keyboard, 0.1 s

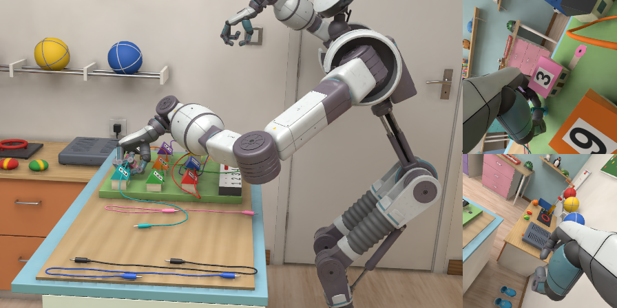R 34 287 2571, 0 100 0, -100 0 9, 8, tips 24 39 134, 26 79 135, 9 55 93. L -304 637 1861, -8 84 -53, 99 1 -14, 0, tips 23 -46 133, 27 -73 136, 9 -56 79. Base. Camera 688, 1 28 96, 100 -5 0

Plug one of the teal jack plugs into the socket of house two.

L> f2 index 0 1 0
